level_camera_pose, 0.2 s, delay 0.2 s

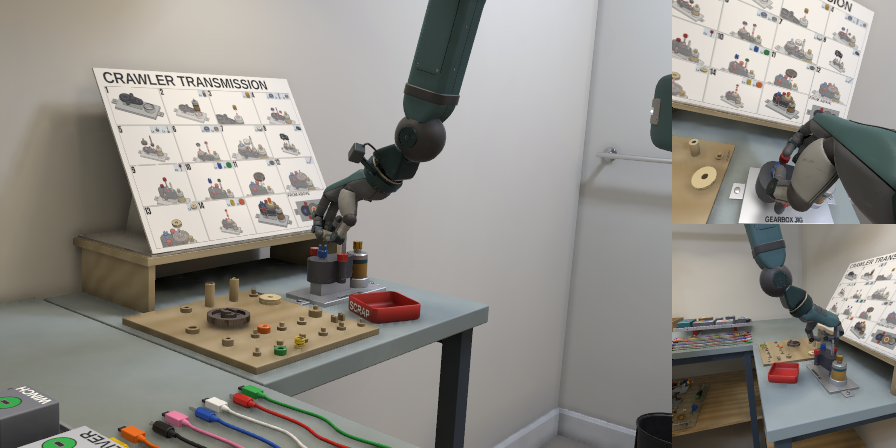R -10 244 1248, -36 92 -14, -46 -4 89, 8, tips 18 30 106, 18 64 108, 6 44 74. Base. Camera 336, 1 17 99, 100 -5 0
R497561562464592486454496589008t500500500i500500500m500500500 B500500500

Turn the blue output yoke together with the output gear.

R497564562460590483461500592009
